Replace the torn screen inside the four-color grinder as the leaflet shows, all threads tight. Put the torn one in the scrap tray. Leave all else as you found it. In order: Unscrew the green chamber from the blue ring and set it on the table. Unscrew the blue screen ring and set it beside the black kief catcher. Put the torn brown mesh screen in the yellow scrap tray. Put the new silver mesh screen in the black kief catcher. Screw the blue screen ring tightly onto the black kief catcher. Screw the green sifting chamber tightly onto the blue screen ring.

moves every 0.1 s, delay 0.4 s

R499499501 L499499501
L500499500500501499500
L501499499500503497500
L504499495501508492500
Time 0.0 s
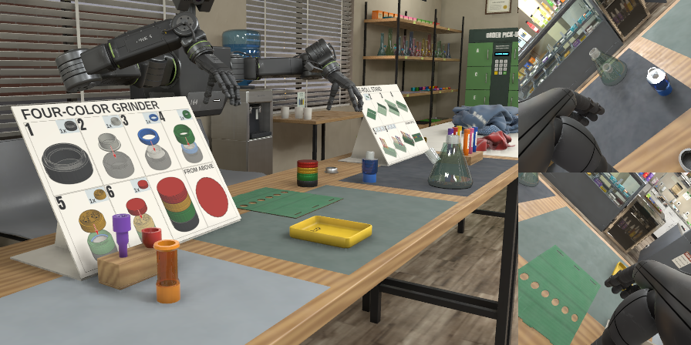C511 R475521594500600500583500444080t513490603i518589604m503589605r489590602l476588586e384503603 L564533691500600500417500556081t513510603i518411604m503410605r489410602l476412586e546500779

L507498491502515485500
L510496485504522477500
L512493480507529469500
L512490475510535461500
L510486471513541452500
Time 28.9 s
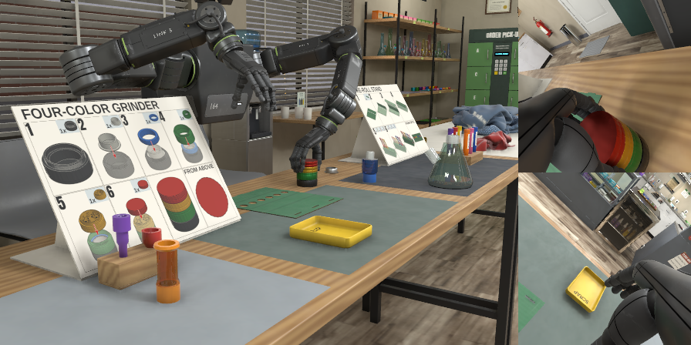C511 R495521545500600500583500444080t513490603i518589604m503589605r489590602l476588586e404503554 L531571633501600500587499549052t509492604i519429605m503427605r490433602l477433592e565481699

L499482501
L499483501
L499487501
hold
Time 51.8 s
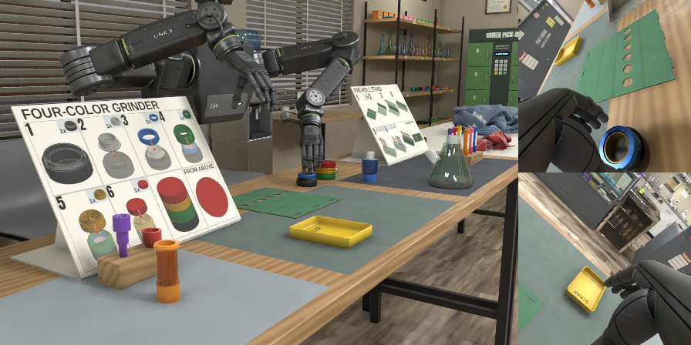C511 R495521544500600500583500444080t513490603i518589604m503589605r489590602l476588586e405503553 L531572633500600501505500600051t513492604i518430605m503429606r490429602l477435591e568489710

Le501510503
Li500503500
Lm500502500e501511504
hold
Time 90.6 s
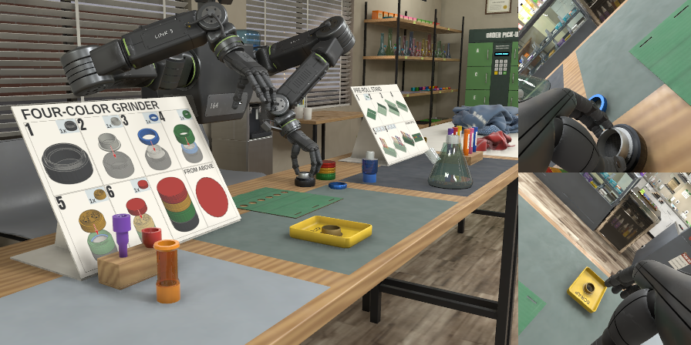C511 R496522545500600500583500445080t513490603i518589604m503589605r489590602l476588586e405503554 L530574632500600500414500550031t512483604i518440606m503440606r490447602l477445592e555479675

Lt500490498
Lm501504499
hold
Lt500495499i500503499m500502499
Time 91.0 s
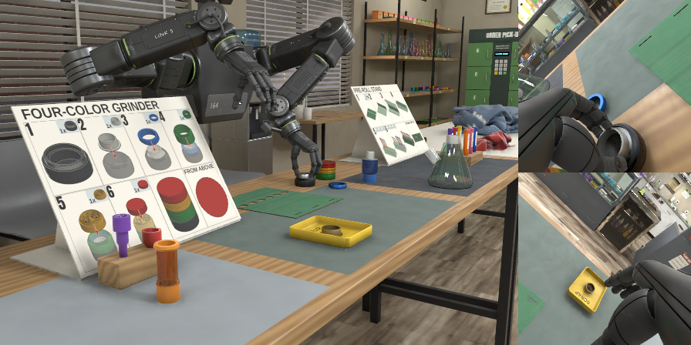C511 R496522545500600500583500445080t513490603i518589604m503589605r489590602l476588586e405503554 L530575632500600500414500550031t514484604i518440605m503440605r490447602l477445592e555479675

Lt501500500i500500499m499500500
Lt500501500i500499500m500499500r500499500l500499500
L500499501t500502500i500499500m500498500r500498500l500498500
L500498501t500502500i500498500m500497500r500497500l500497500
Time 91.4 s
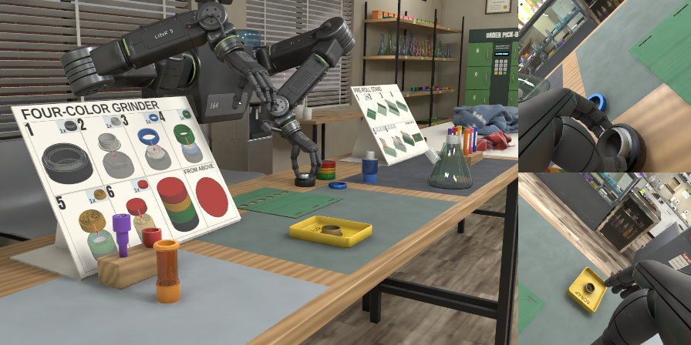C511 R496522545500600500583500445080t513490603i518589604m503589605r489590602l476588586e405503554 L530575632500600500414500550031t513484604i518440606m503440606r490447602l477445592e555479675

L500497501t500503500i500497500m500497500r500496500l500496500
L500494501t500507500i500492500m500492500r500487500l500487500
L499491502t500512500i500487500m500487500r500481500l500484500
L506487499500496500500t499513500i500486500m500486500r500483501l500484498
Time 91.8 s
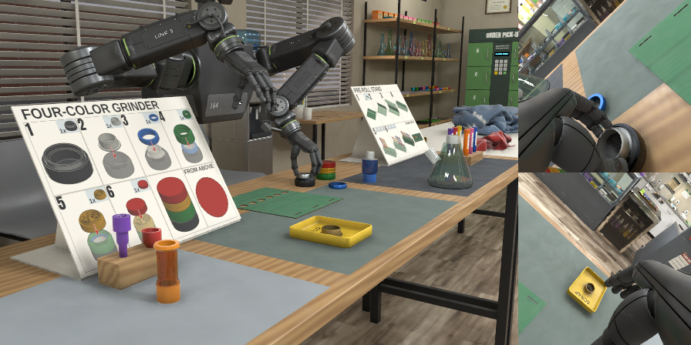C511 R496522545500600500583500445080t513490603i518589604m503589605r489590602l476588586e405503554 L530574632500600500414500551036t513486604i518438605m503438606r490445602l477443592e555479675

L518484493500490500500r500487500l501491498
L535488486500480500500t500504500
L551496479500470500500t500501500l500498499
L553507478500466500500l500498499
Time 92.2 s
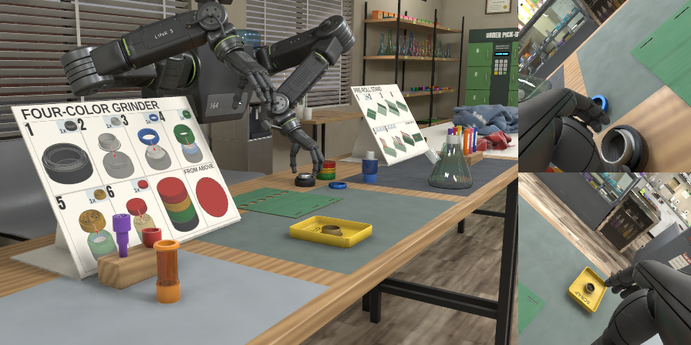C511 R496522545500600500583500445080t513490603i518589604m503589605r489590602l476588586e405503554 L530572632500600500413500550060t513497605i518424606m503425606r489427603l476426592e554477676

L544515482500469500500
L528516490500478499500
L514510496499488499500
hold
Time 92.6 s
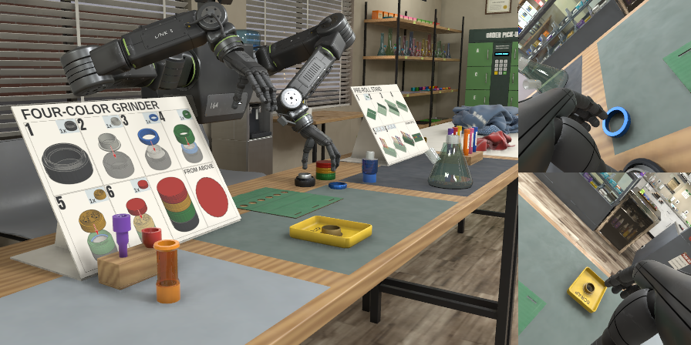C511 R496521545500600500583500445080t513490603i518589604m503589605r489590602l476588586e405503554 L545570626499600500403499522068t513501604i518421605m503421606r489420602l477421590e556477678

L500501501
hold
hold
L500508500t500497500i500502500m500502500r500502500l500509502
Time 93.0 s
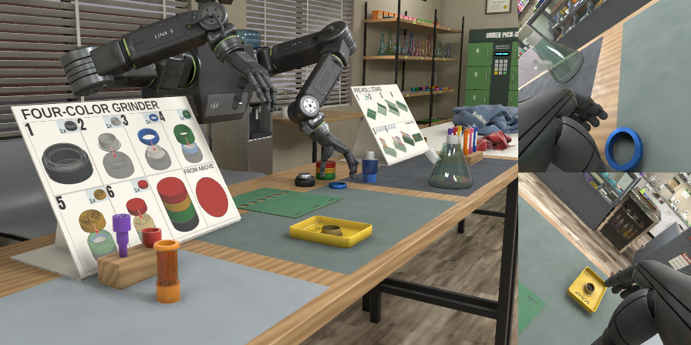C511 R496522545500600500583500445080t513490603i518589604m503589605r489590602l476588586e405503554 L552574624499600500400499503068t513501604i518421605m503421606r489420602l477420589e556482676

L500516500t500492500i500508500m500508500r500508500l500515502
L500520500t500488500i500512500m500511500r500512500l500516502e497513490
L499517501t500488500i500511500m500512500r500512500l500506500e497512491
L500510501t500489500i500511500m500512500r500512500l500504500
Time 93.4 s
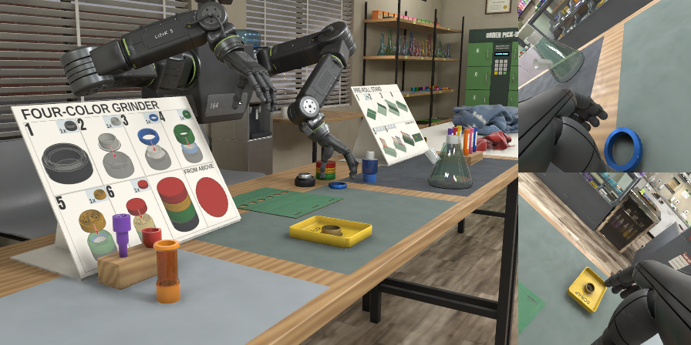C511 R496522545500600500583500445080t513490603i518589604m503589605r489590602l476588586e405503554 L552575623500600500400500503067t513500605i518421605m503421606r489420602l477422590e556483675

L499505501t500499500i500501500m500500499r500505500l500499500
Lt500494499i499503499m501501499
Lt501487498i499505499m501502499
Lt501486498i499508499m501504499
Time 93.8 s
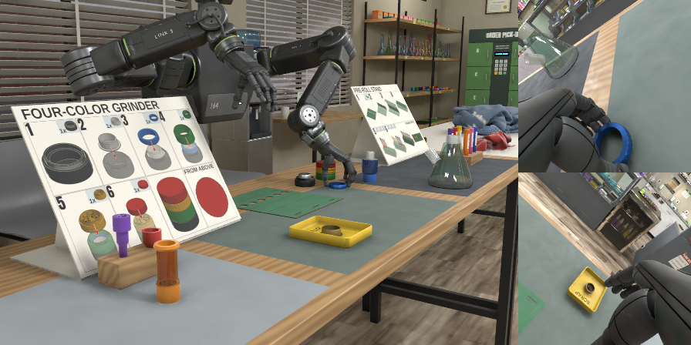C511 R496522545500600500583500445080t513490603i518589604m503589605r489590602l476588586e405503554 L552580623500600500400500503045t513490605i518432606m503432606r489435602l477436592e555486673

Lt501485498i500510499m500507499
Lr500502500l500502500
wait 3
L500499502m501506500r500502499
L499494502500498500500
L497484503500488500500
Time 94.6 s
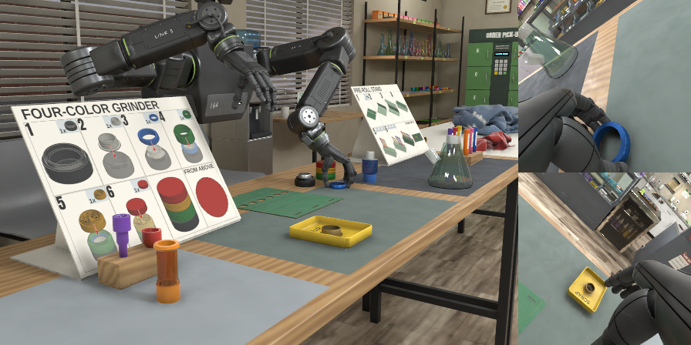C511 R496522545500600500583500445080t513490603i518589604m503589605r489590602l476588586e405503554 L552581623500600500400500503044t513489604i518432605m503432605r489438602l477437592e555486673

L492473505500475500500e489482491
L479466510500457501500e474469479
L466466517500441500500e462463470
L455474521501431500500e459470468
L451484523501427500500e466481474
L457496520501426501500e480497482
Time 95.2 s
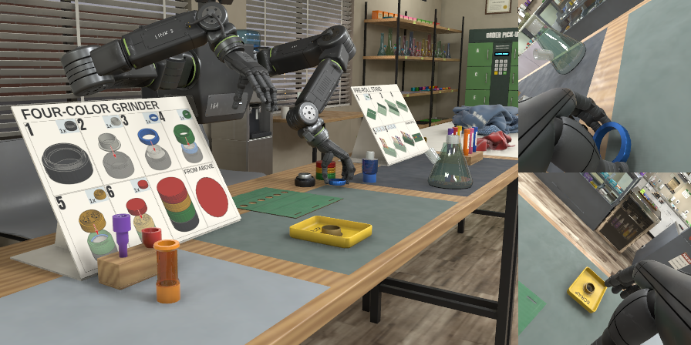C511 R496521545500600500583500445080t513490603i518589604m503589605r489590602l476588586e405503554 L550575624500600499401500486044t513489604i518433605m503432606r489439602l477437592e552481670

L468504516501426501500
L481505510501426501500
L491503505501426501500e530525519
L498501502500425501500
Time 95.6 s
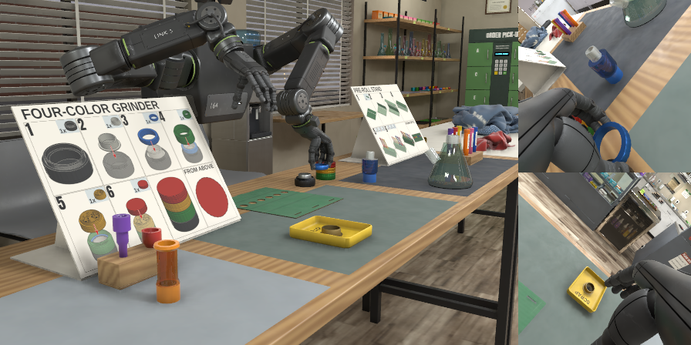C511 R495522545500600500583500444080t513490603i518589604m503589605r489590602l476588586e405503554 L536567630500600499440499420044t513489604i518433605m503432606r489439602l477437592e541473661

L500500502500425501500
L500500501500426501500e538519545
L500499501500426501500e538518553
L500499501500426501500
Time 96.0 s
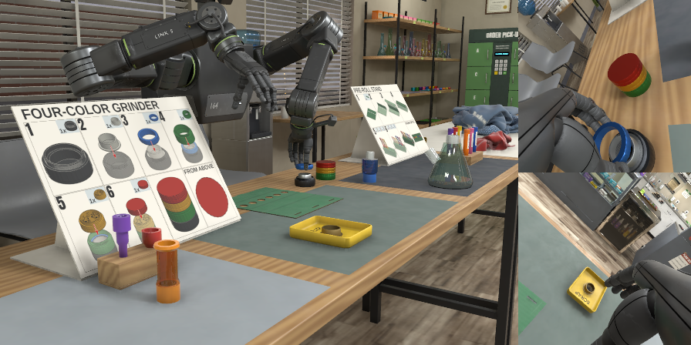C511 R496522545500600500583500445080t513490603i518589604m503589605r489590602l476588586e405503554 L530569633501600499522499402044t513489604i518433605m503432606r489439602l477437592e548479666

L501499502500425501500e526502557
L500499502500425501500
L500498501499427501500t500484498m500506499
L500498501499438501500
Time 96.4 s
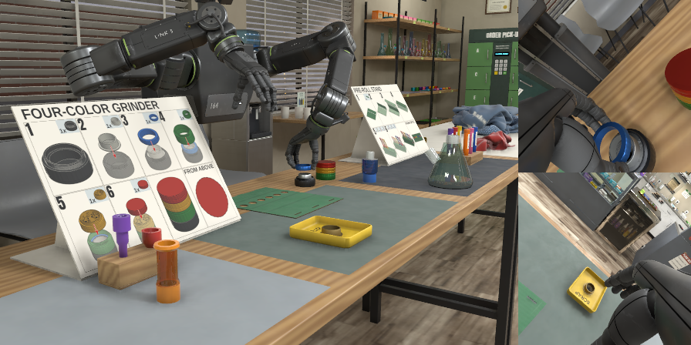C511 R496522545500600500583500445080t513490603i518589604m503589605r489590602l476588586e405503554 L530569633501600500589499454044t513489604i518433605m503432606r489439602l477437592e560484682

L500498501498452501500
L500498501499471501500
L500499501499486501500
hold
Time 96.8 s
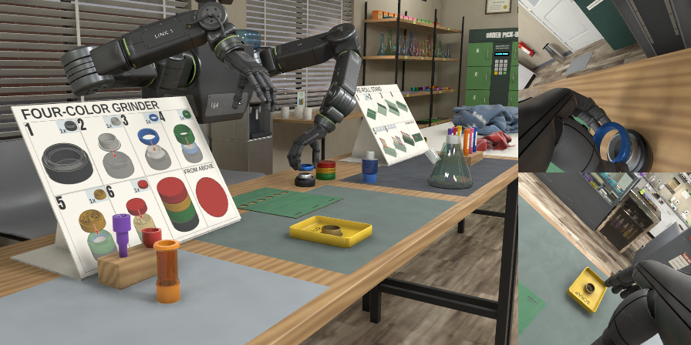C511 R496521546500600500583500445080t513490603i518589604m503589605r489590602l476588586e405503555 L530569633501600501593498537044t513489604i518433605m503432606r489439602l477437592e563479697

hold
hold
L500503502
L500506503
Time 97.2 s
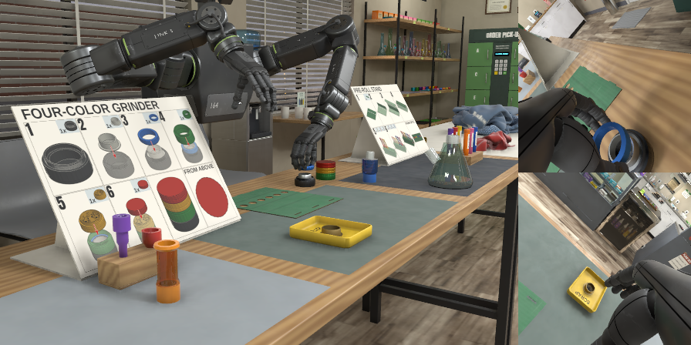C511 R496522545500600500583500445080t513490603i518589604m503589605r489590602l476588586e405503554 L530569633500600500575500566044t513489604i518433605m503432606r489439602l477437592e563475699

L500508503
L500507502
L500506501
L499504501
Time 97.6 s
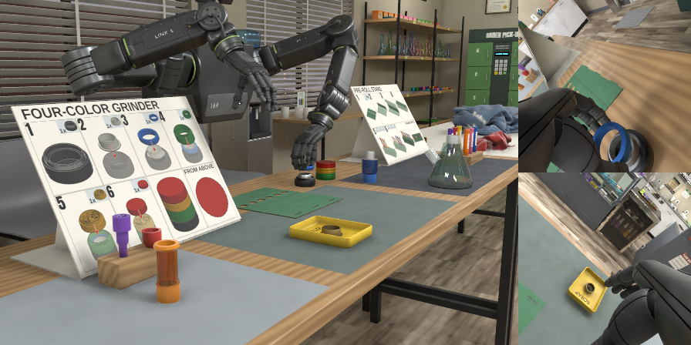C511 R496521545500600500583500445080t513490603i518589604m503589605r489590602l476588586e405503554 L530569633500600500575500566044t513489604i518433605m503432606r489439602l477437592e563476699

L499505501
L499505502
L500506502
L500505501
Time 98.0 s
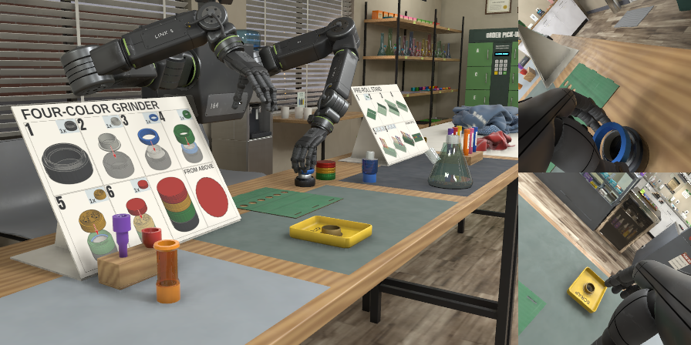C511 R496522545500600500583500445080t513490603i518589604m503589605r489590602l476588586e405503554 L530572633500600500575500566044t513489604i518433605m503432606r489439602l477437592e563477698

L500504501
L500504501
hold
hold
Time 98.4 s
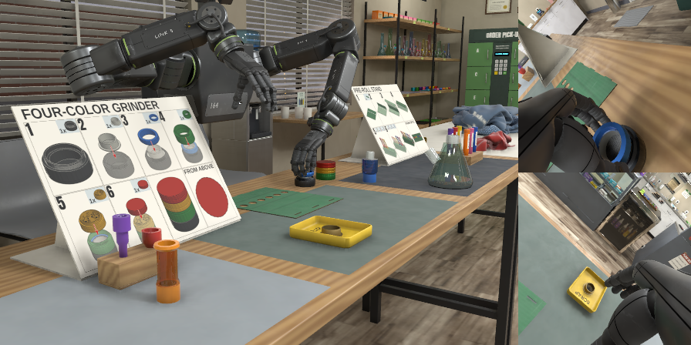C511 R496522545500600500583500445080t513490603i518589604m503589605r489590602l476588586e405503555 L530574634500600500575500566044t513489604i518433605m503432606r489439602l477437592e564479698

hold
L500501501500511500500t500481497i499510499m500507499r501501500
L500501501500524500500t501475494i499514498m500508498
L501501502500544499500t501474494m500509498r501502500
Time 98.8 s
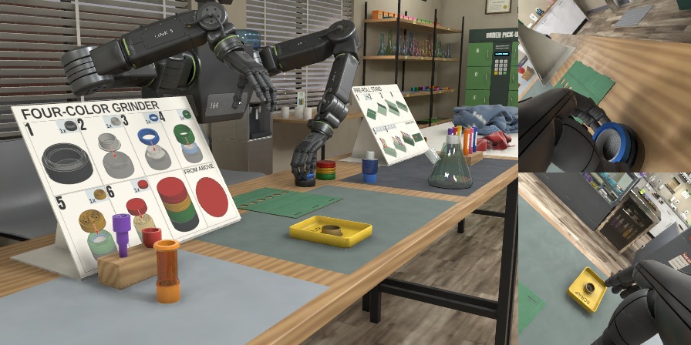C511 R496521545500600500583500445080t513490603i518589604m503589605r489590602l476588586e405503555 L530575634500600500575500566044t513489604i518433605m503432605r489439602l477437592e564479698

L501501502500559499500
L501501502500569500500
L501501501500572500500
L501501501500573500500
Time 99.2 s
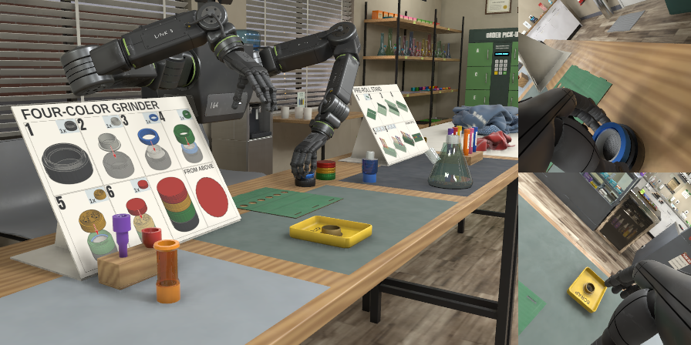C511 R496521546500600500583500445080t513490603i518589604m503589605r489590602l476588586e405503554 L530575634500600500585500553043t513489604i518434605m503433605r490439602l477437592e565483697

L501501501500574500500
L501501500501574500500e472502449
L500501500501574499500e463485447
L500501500501574499500e457473450
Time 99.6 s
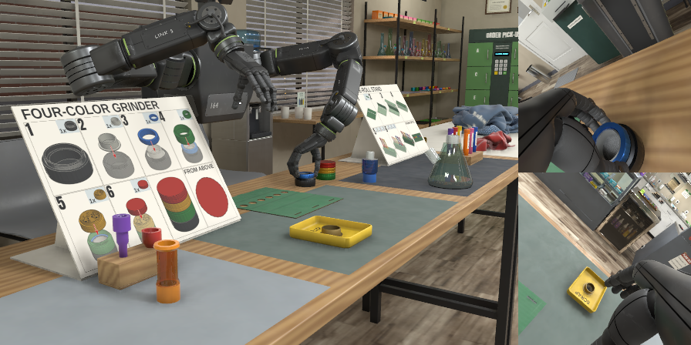C511 R496522545500600500583500445080t513490603i518589604m503589605r489590602l476588586e405503554 L530575634500600499597500477043t513488604i518433605m503433605r490439602l477437592e562490684

L500501500501574499500e458473458
L500501501501574499500
L501501501500574499500e477485482
R501499502 L500501501500574499500e488490492
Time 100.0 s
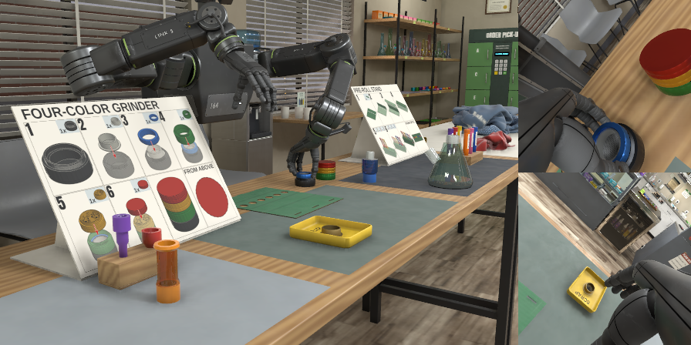C511 R496522545500600500583500444080t513490603i518589604m503589605r489590602l476588586e405503554 L531575633499600499546499411043t513489604i518433605m503433605r490439602l477437592e552487667

L500501500500574500500e498495500
L499502500500574500500e506497507
L499502500500574500500e515502514
L498502500500574499500e519501519
